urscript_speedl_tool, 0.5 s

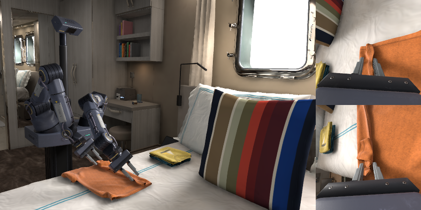R -317 513 1236, 65 76 8, -53 53 -66, 27. L -97 515 1066, 70 70 -14, -65 53 -55, 27. Base. Camera 548, 1 15 99, 100 -3 0

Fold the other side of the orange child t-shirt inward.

speedl(in_tool([0.034, 0.027, -0.076, 0.00, 0.00, 0.00]), a=5) # right
rq_move(192) # right
speedl(in_tool([0.050, 0.017, -0.060, 0.00, 0.00, 0.00]), a=5) # left
rq_move(191) # left
set_base([0.000, 0.000, 0.000])
